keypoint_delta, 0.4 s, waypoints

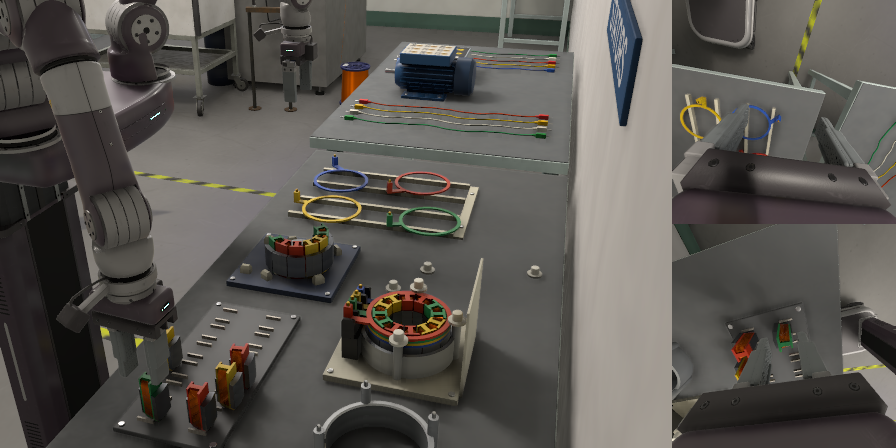R -258 599 752, 0 100 0, -93 0 37, 38. L -94 497 1668, 0 100 0, 30 0 95, 94. Base. Camera 687, 0 46 89, 100 1 0

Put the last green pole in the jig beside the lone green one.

R500523501499501500499500500 L500500500 B500500500
